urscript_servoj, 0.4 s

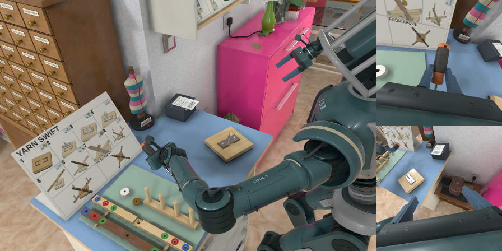R joints 2 57 26 133 -93 81 -7, 399 -290 236, 59 49 -64, 64 -77 0, 110. L joints 86 68 -104 98 -126 25 48, 598 337 104, 77 -20 -61, -17 -98 12, 30. Torso joints 359. Base. Camera -50 834 909, 52 -57 -64, -77 -64 -6
servoj([0.0267, 1.0024, 0.4615, 2.3142, -1.6259, 1.4219, -0.1153]) # right
rq_move(0) # right
servoj([1.5043, 1.1901, -1.8168, 1.7175, -2.2022, 0.4288, 0.8399]) # left
rq_move(185) # left
set_torso([0.359])
set_base([0.000, 0.000, 0.0000])

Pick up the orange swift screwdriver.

servoj([1.6082, 1.2593, -1.9274, 1.7863, -1.5272, 0.2060, 0.0940]) # left
rq_move(255) # left
